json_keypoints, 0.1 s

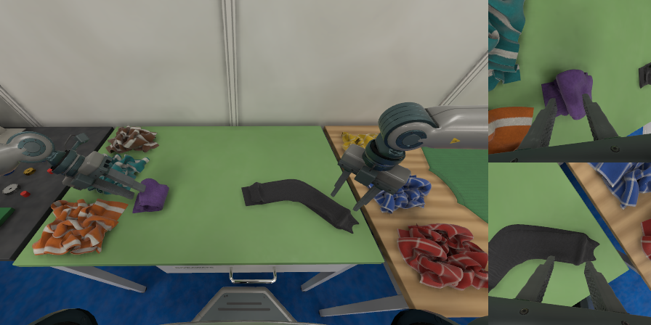R 406 -297 908, 0 0 -100, -70 -72 0, 56. L 459 361 863, 8 -53 -84, 12 -83 54, 48. Base. Head 0 48. Camera 132 1 1373, 67 0 -75, 0 -100 0
{"right": {"points": [406.2, -297.3, 1028.2, 432.6, -270.1, 908.2, 379.5, -324.6, 908.3]}, "left": {"points": [449.9, 425.0, 964.2, 463.4, 332.8, 881.3, 455.0, 389.5, 844.7]}, "base": [0.0, 0.0, 0.000], "head": [0.001, 0.838]}

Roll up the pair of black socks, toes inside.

{"right": {"points": [406.2, -297.6, 1027.9, 432.6, -270.2, 907.9, 379.5, -324.7, 907.9]}, "left": {"points": [453.4, 405.5, 984.0, 465.2, 325.1, 887.9, 455.0, 394.4, 858.6]}}
